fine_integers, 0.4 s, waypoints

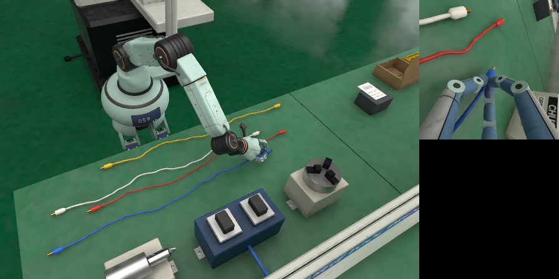R 545 328 45, -1 79 -62, 86 33 40, 1, tips 0 -10 147, 5 3 145, -9 6 148. Base. Camera 1093 -252 951, -58 34 -74, 48 88 3
54542,32811,4486,-12147,-21695,-10441,149,0,-986,14704,476,252,14466,-918,605,14762,0,0,0

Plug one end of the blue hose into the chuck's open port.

54720,33793,8863,-16848,-19132,-12645,0,0,-352,14409,62,-9,14204,-41,8,14281,-5,-18,0
